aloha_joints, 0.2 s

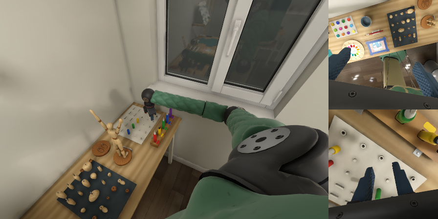R joints 32 49 -43 99 52 -91 139, 735 -386 916, 4 -5 -100, -97 25 -5, 32. L joints 144 61 -115 120 123 -99 56, 564 309 1550, 0 0 -100, 0 -100 0, 110. Torso joints 888. Base. Head -37 43. Camera 128 -49 1652, 58 -43 -69, -60 -80 0
[2.519, 1.063, -1.999, 2.095, 2.150, -1.722, 0.980, 1.00, 0.553, 0.856, -0.758, 1.734, 0.905, -1.591, 2.425, 0.30, 0.888, 0.000, 0.000, 0.000, -0.640, 0.759]

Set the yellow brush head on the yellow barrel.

[2.522, 1.065, -1.997, 2.099, 2.152, -1.722, 0.982, 1.00, 0.672, 0.811, -0.885, 1.599, 0.867, -1.518, 1.977, 0.30, 0.888, 0.000, 0.000, 0.000, -0.639, 0.759]
